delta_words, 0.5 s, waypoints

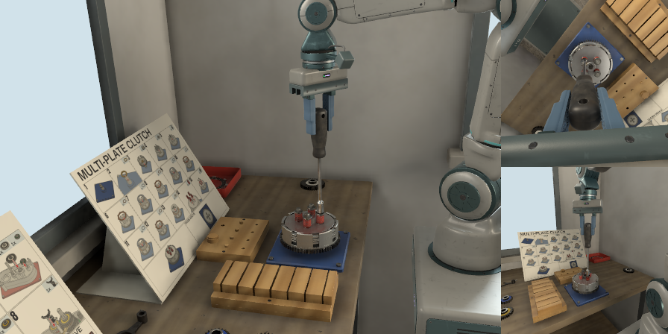R 123 294 993, 0 100 0, -86 0 -51, 31. Base. Camera 1402, -2 35 94, 100 6 0

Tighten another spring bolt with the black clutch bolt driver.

R right 0 cw 63 close 10 B500500500
